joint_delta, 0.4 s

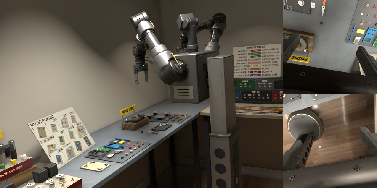R joints 9 135 5 129 -69 43 135, 304 -465 436, 0 0 -100, 0 -100 0, 110. L joints 145 -12 -131 97 -28 48 -154, 454 -41 382, 0 0 -100, 0 100 0, 110. Torso joints 792. Base. Camera -643 1603 623, 55 -82 -16, -83 -55 -9

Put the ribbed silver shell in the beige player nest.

R500500500500500500501500 L493521515513472494594500 B500500500
